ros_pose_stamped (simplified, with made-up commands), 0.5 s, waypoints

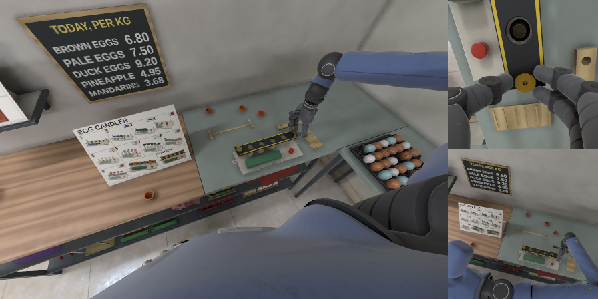R 586 -535 96, 0 0 -100, 99 -11 0, 25, tips 0 -24 176, 15 22 177, -15 24 178. Base. Head -14 56. Camera 124 -27 788, 54 -13 -83, -25 -97 0
pose: {position: {x: 0.5857, y: -0.5353, z: 0.0961}, orientation: {x: -0.746, y: -0.666, z: 0.002, w: 0.000}}
gripper: {position: 0.0250}
thumb: {thumb_x: 0.0000, thumb_y: -0.0244, thumb_z: 0.1755}
index: {index_x: 0.0152, index_y: 0.0223, index_z: 0.1774}
middle: {middle_x: -0.0152, middle_y: 0.0238, middle_z: 0.1778}
base: {forward: 0.0000, left: 0.0000, turn_left: 0.000}
head: {pan: -0.249, tilt: 0.980}

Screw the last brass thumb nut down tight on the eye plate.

pose: {position: {x: 0.5871, y: -0.5385, z: 0.0958}, orientation: {x: -0.358, y: -0.934, z: 0.000, w: 0.001}}
gripper: {position: 0.0286}
thumb: {thumb_x: 0.0000, thumb_y: -0.0265, thumb_z: 0.1766}
index: {index_x: 0.0152, index_y: 0.0253, index_z: 0.1785}
middle: {middle_x: -0.0152, middle_y: 0.0248, middle_z: 0.1778}
